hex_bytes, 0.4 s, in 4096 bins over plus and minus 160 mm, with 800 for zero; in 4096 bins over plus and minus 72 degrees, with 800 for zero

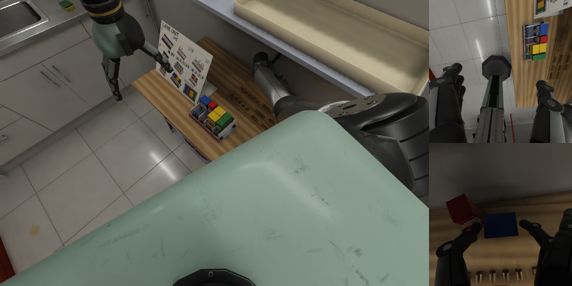R 333 710 745, 50 77 39, 65 -3 -76, 68, tips 0 -44 145, 23 102 129, 0 42 146, -23 102 129. L -190 316 326, 0 100 0, 86 0 52, 126, tips 0 76 145, 23 -74 147, 0 -74 147, -23 -74 147. Base. Head -31 66. Camera 819, 0 91 40, 100 0 0

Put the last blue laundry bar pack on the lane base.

7CB7FD83B8008008009548008418008008008008007BA800800800800800800800800800800000800800800800800800800800800800800800800800800800800
